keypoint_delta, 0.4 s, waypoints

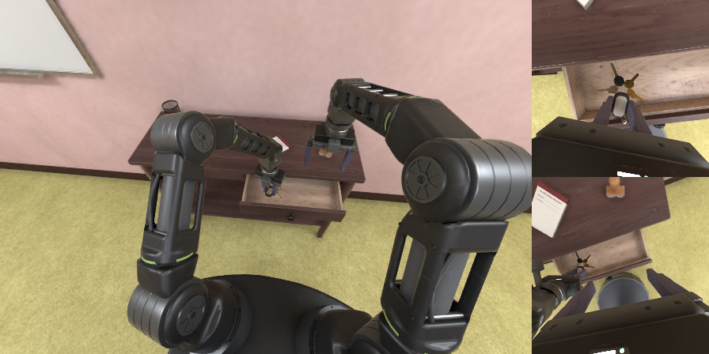R 199 543 470, 0 100 0, 98 0 -19, 110. L 18 754 503, 2 100 4, 90 0 -44, 31. Camera 1503, 0 79 61, 100 0 0

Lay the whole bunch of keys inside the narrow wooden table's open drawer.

R500500500 L497549508480497531535497505
